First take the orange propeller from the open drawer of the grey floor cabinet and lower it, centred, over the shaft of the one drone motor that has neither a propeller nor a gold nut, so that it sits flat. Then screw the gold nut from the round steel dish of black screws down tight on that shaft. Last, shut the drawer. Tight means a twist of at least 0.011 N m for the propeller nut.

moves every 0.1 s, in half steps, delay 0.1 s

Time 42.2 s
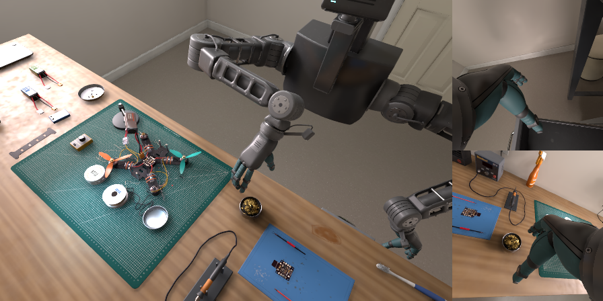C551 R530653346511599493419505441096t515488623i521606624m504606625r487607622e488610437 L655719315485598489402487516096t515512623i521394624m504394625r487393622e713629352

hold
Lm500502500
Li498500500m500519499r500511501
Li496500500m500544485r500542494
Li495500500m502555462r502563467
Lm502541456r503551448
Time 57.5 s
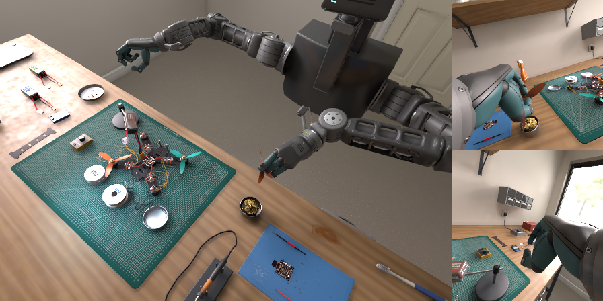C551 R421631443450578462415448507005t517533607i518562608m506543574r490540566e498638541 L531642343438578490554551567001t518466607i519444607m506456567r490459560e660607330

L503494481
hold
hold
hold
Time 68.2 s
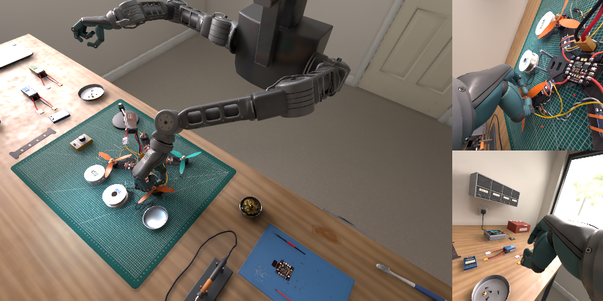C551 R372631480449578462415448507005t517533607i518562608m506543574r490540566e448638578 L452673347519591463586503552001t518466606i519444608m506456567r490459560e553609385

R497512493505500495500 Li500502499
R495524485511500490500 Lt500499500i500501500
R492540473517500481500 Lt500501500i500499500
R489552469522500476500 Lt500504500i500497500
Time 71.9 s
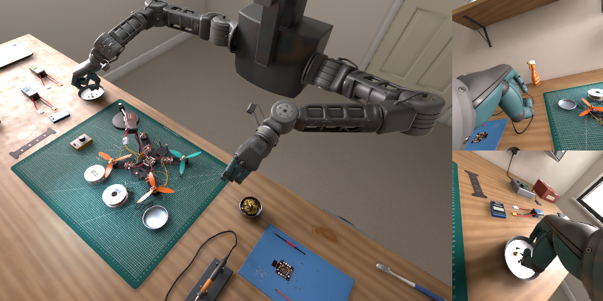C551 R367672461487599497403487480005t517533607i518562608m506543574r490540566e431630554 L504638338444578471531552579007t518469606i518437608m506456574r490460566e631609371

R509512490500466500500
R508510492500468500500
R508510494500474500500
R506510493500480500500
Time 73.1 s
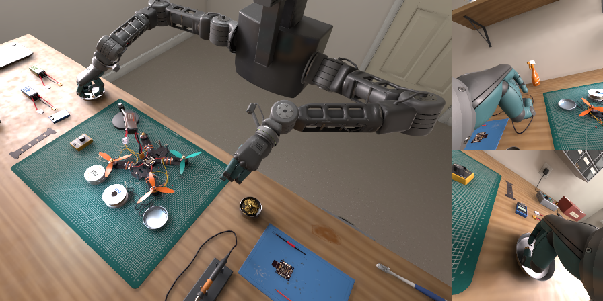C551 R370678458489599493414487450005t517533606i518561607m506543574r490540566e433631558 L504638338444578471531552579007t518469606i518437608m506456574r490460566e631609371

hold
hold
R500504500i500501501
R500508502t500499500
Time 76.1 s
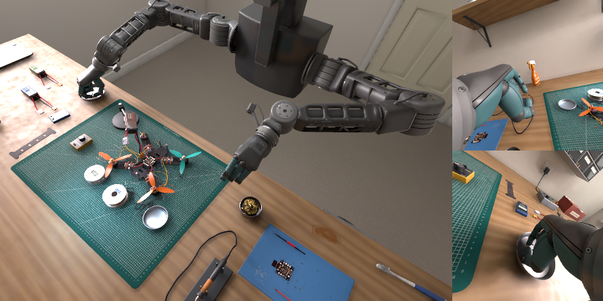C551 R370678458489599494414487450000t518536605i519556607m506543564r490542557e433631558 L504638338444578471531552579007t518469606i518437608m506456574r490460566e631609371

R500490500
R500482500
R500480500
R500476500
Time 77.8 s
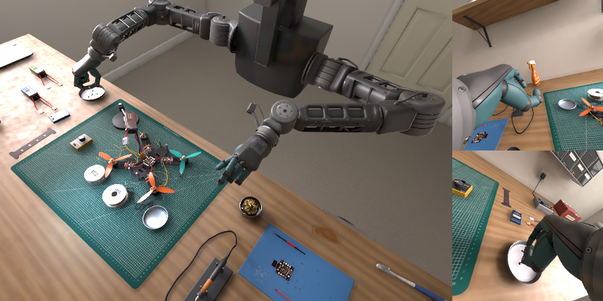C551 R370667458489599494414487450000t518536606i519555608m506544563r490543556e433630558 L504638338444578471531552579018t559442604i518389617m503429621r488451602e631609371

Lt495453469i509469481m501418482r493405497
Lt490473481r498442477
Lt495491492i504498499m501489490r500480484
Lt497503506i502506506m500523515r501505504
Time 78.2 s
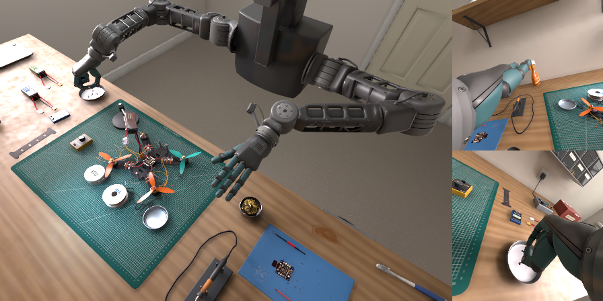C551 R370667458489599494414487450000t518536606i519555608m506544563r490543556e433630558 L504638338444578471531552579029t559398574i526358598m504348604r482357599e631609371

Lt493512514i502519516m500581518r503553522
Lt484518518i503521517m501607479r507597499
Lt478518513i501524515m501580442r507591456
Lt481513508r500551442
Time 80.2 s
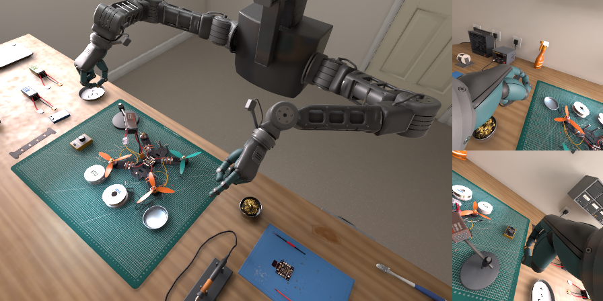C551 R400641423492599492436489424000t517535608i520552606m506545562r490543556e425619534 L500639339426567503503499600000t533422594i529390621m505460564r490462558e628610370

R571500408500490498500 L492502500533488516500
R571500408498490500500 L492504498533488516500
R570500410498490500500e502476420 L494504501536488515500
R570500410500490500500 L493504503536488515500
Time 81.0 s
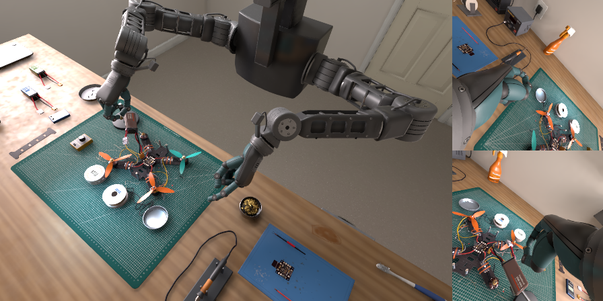C551 R427641389494600492446490416000t518536606i519554608m506545562r490543556e426612505 L496640340413546516492455589000t533422594i529390621m505460564r490462558e627612369

R563526408500484500500m500499504r500498503 L493506503535488516500
R560536409500482500500m500499504 L491504502536488515500
R558544411500480498500r500499502 L491504502536488515500
R554552412500480498500 L493504503533488516500
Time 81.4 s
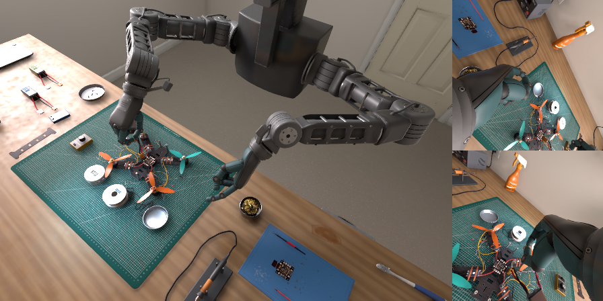C551 R441648368496600492458491410000t518536607i519555607m506544567r490541559e433614483 L494640341406530518491431572000t533422594i529390621m505460564r490462558e626615368

R551558415500480500500 L493506503533488516500
R543558424500482500500i501496499 L493504503535488516500
R531554437500486500500t501504498i501496498m500500499r500501499 L491504504535488516500
R516546457498490500500m500501498r500501498 L491504504535488516500
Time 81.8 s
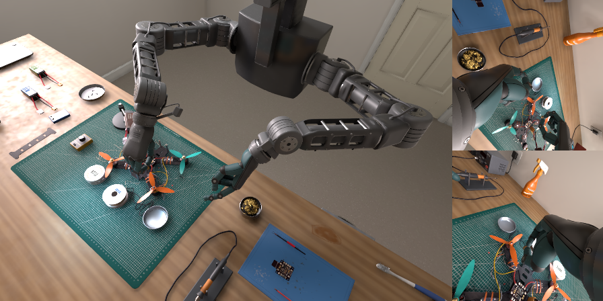C551 R450659352498600493469493405000t518536607i519554608m506544567r490542559e440619469 L493640341402515515495415553000t533422594i529390621m505460564r490462558e627618367

R504540476 L490504506535488516500e500508498
R496530491 L493504504536488515500e500508498
R495516497 L491506504534488514500
L491506504533488516500
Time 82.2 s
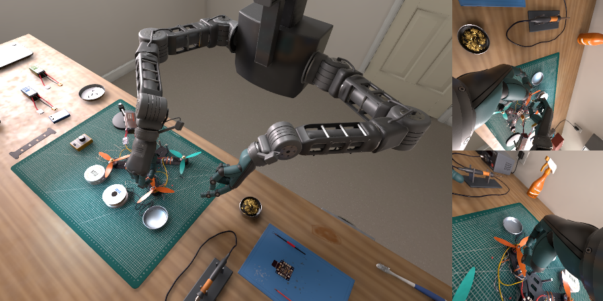C551 R451665349498600492472492404000t518536607i519554608m506545565r490542558e441622467 L491641342400503509500406533000t533422594i529390621m505460564r490462558e627619367

L490504506533488516500
L492504506535488516500
L490502506535488516500
L491504504535488516500
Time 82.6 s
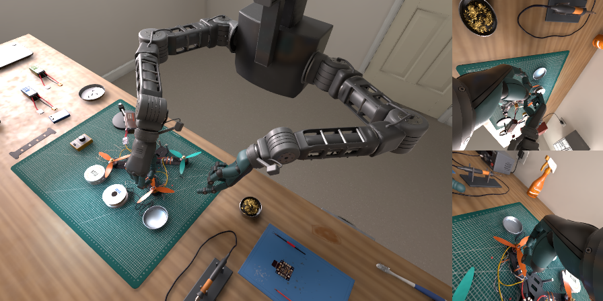C551 R450665349498600492471492405000t518536607i519554608m506545565r490542558e441622467 L489641342401490498510401507000t533422594i529390621m505460564r490462558e627622367

L490504506535488516500
L493504504526490512500e500504500
L497500503513496505500
hold
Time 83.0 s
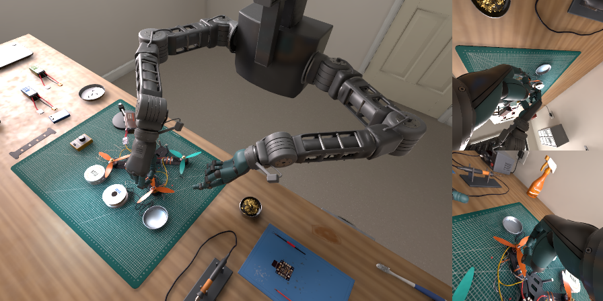C551 R450665349498600492471492405000t518536607i519554608m506545565r490542558e441623467 L487641343402483489518402490000t533422594i529390621m505460564r490462558e627624367

hold
L500502498500500500500
R502502500
R508506494
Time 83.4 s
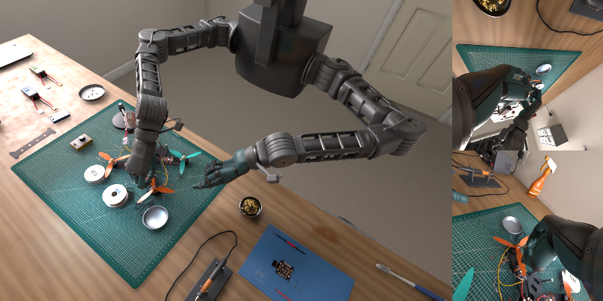C551 R450665349498600492471492405000t518536607i519554608m506545565r490542558e441623467 L487641343402483489518402489000t533422594i529390621m505460564r490462558e627624367

R511508488
R511510486
R511510490
R505510495
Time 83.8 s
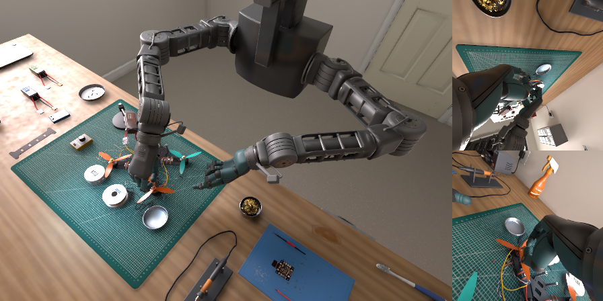C551 R453667347498600492471492405000t518536607i519554608m506545565r490542558e443623464 L488641343402483489518402489000t533422594i529390621m505460564r490462558e627624367

hold
R500502500
hold
hold
R497502497
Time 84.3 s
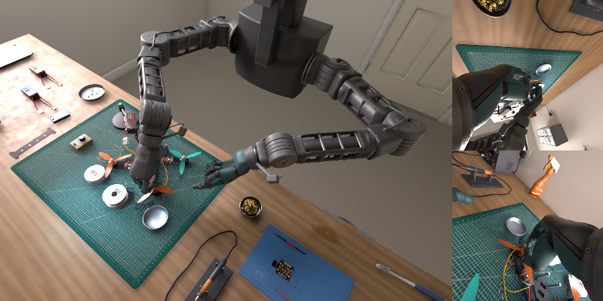C551 R453668347498600492471492405000t518536607i519554608m506545565r490542558e443624464 L487641343402483489518402489000t533422594i529390621m505460564r490462558e627624367

R495504497
hold
hold
R500504500
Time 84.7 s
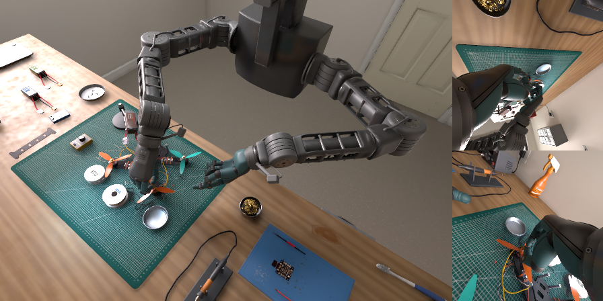C551 R452668346498600492471492405000t518536607i519554608m506545565r490542558e444624464 L487641343402483489518402489000t533422594i529390621m505460564r490462558e627624367

hold
R500502500
Rt500503499m500500501r500500501
hold
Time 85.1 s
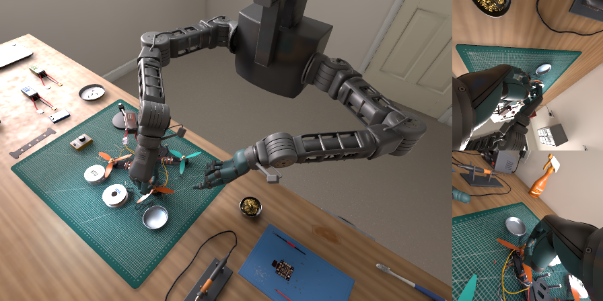C551 R452668346498600492471492405000t518536606i519554607m506545565r490542558e444624464 L487641343402483489518402489000t533422594i529390621m505460564r490462558e627624367

Rt500502500i500497499m500499501
R497500503m500499501r500499501
R495500503m500499502
R495500503t500502499r500499501
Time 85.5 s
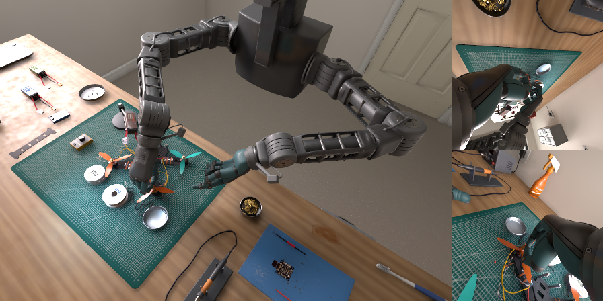C551 R452668347498600492471492405000t518537607i519553607m506544567r490542559e443624464 L488641343402483489518402489000t533422594i529390621m505460564r490462558e627624367

Rt499502498r500500501
R498500500i500499500r500500501
Rt500501499m500500501r500500501
Rt500501500r500500501
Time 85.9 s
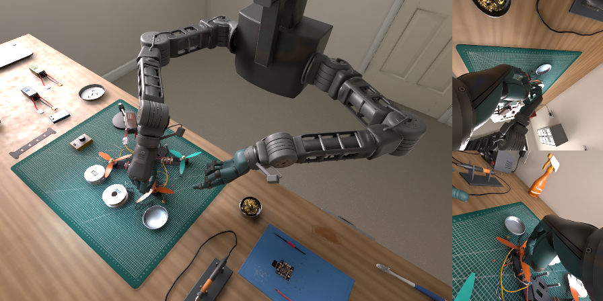C551 R451669347498600492471492405000t517538605i519552607m506543568r490541560e443624464 L488641343402483489518402489000t533422594i529390621m505460564r490462558e627624367

Rm500500501
Rr500500501
Rm500500501 Lt500502503
Lt499515515i496501501m500500502r500500501
Lt494544530i491502502m501499505r500499503
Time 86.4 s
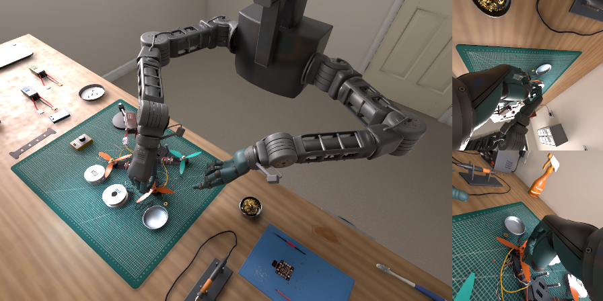C551 R451669347498600492471492405000t518538606i519552607m506543569r490541561e443624464 L488641343402483489518402489000t533425599i528390621m505460564r490462559e627624367

Lt487571528i490504502m501497508r500499504
Lt486572514i492504501m501498507r500499505
Lt488550500i495503501m500498505r500499504
Lt493525496m500499503r500498504
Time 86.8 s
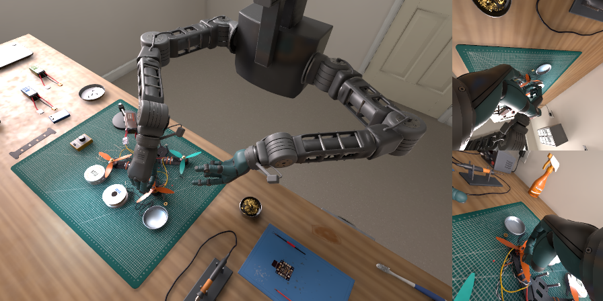C551 R451669347498600492471492405000t518538606i519552607m506543569r490541562e443624464 L487641343402483489518402489062t519503626i517394623m506458572r490461564e627624367

Lm500499502r500499502
hold
R500492502i500501500m500501501r500500501 L500500500504498501500t499488501i499511502
R497476505t500497501i499505501m500500502r500499502 L498500500508492500500t499485501
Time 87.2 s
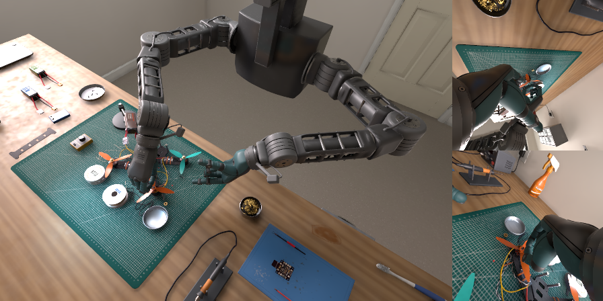C551 R451668347498600492471492405000t518538606i519552607m506543569r490541562e443624464 L488641343402483489518402489067t515509624i515397625m506457574r490460566e627624367

R491458514t500493502i499510501m500501503r500499504 L498500500516486500500t500486498i500513500
R481444526t500492502i499510500m500500502 L498498500525480498500t500490493i500511493
R470440542t500494501i499507500m500500502 L498500500531476497500t501489486i500511489
R460444558t500498499m500500502 L496500501533476498500t501490485i501511483
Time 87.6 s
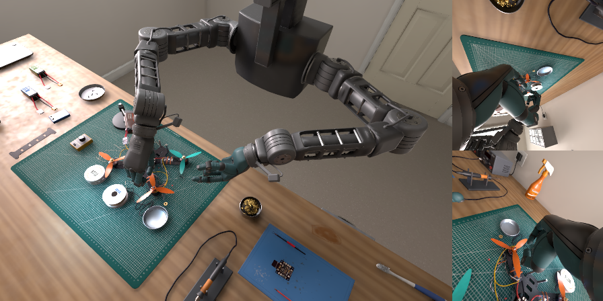C551 R448658352498600492471491405007t517531608i518563608m507544572r490540566e440620469 L487641342404487474520405476039t515491618i515416619m506457574r490460566e626621367

R451448569 L496500499533476500500t501489489i501510488
R448452574t500500499 L499500498531474499500t501488495i501510494
R450456574 L499498498531474497500t501490498i501510499e487474501
R455462570 L496500499533476498500i501504500
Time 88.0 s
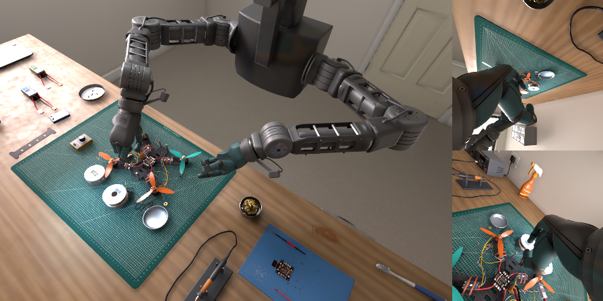C551 R438648366498600492471491405008t517531606i518564608m507544574r490540566e432617483 L487642341411496455524412460019t517477607i517429608m506457574r490460566e624617367

R459466560 L497496497533476500500t500500499i500501499m500500498r500500498
R466472548 L497500495531474497500t500502500i501505500m500499500r499500500
R478482532 L497498497531474497500t500499500i500505500m500500501r500500501
R491492514 L497498497533476498500t500497500m500500501r500500501
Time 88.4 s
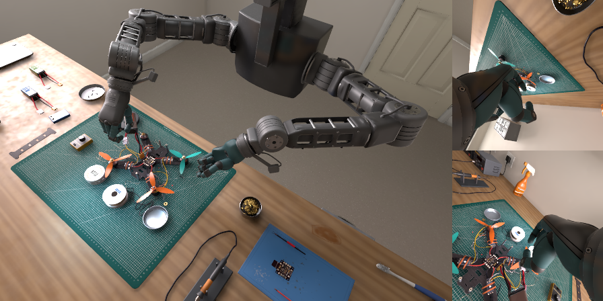C551 R431643376498600492471491405008t517531606i518564608m507544574r490540566e428615492 L487642340420509441531422446015t517476606i517434608m506456574r490460566e620614367

R497498503 L497496495533476500500t500496500i500502500
L497498495531476497500t500496500
L497498495531474497500t500501500
L495498495531474497500t500499499i500503499m500500498r500500498
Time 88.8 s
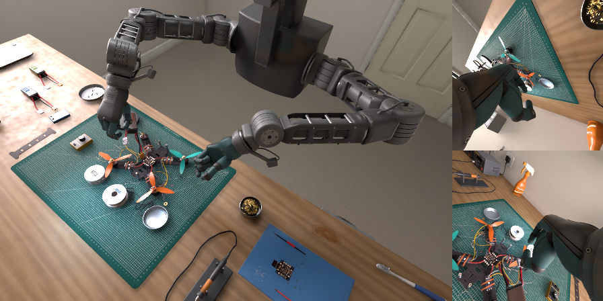C551 R431642376498600492471492405008t517531606i518564608m507544574r490540566e428615493 L487642338431524432541435436010t517472607i518436608m506456574r490460566e617611366

L495498495531474499500t500498500i500501500m499500500r500499500
L495498495531476499500t500498499i500502499m500500499r500500499e481486502
Re502492500 L497496495533476500500t501499500i500499500m500500501r500500501
L497496493533476498500
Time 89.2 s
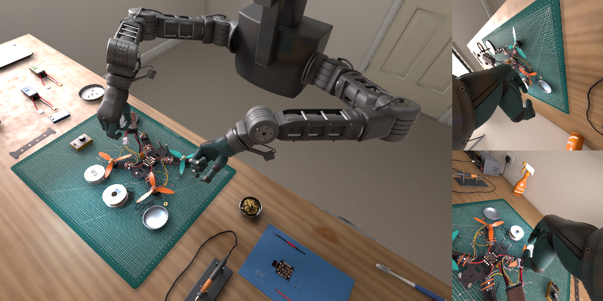C551 R431642376498600492471492405008t517531606i518564608m507544574r490540566e428615493 L486642337444541428552450431008t517470606i518437607m506457573r490460565e613609367

L495500495531476497500
L491502494531476497500
L487506495531474497500
L481512495531474497500
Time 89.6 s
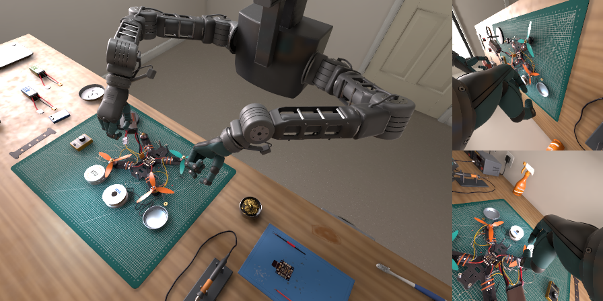C551 R431642376498600492471492405008t517531606i518564608m507544574r490540566e428614493 L485643336458558430564464432009t518470606i518436608m506457574r490460566e607607367

L476518496531476499500
L476520496531476499500
L476518496531474499500
L476518496531474497500
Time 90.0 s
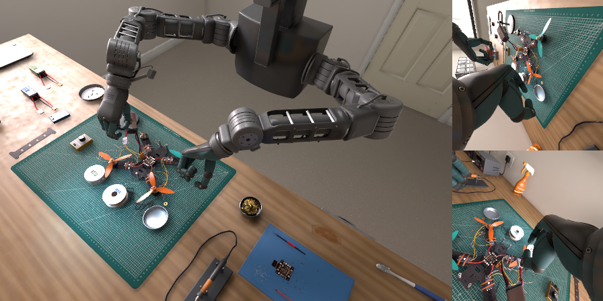C551 R431642376498600492471492405008t517531606i518564608m507544574r490540566e428614493 L481647336471573438575478438009t518470606i518436608m506457574r490460566e599608366

L474520496531476497500
L475520494533476500500
L475520494531476499500
L477520495531476499500
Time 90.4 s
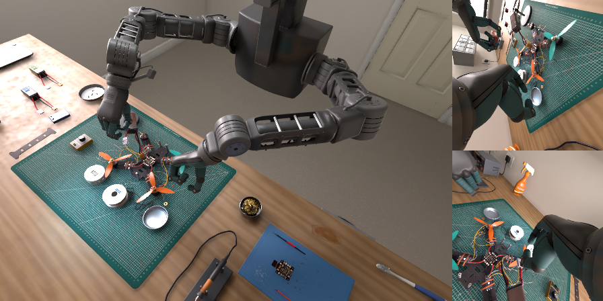C551 R431642376498600492471492405008t517531606i518564608m507544574r490540566e428614493 L476652335481586452585489448009t518470606i518436608m506457574r490460566e591610367

L476520496531476499500
L477522495531474499500
L477522493531474497500
L477520493531476497500
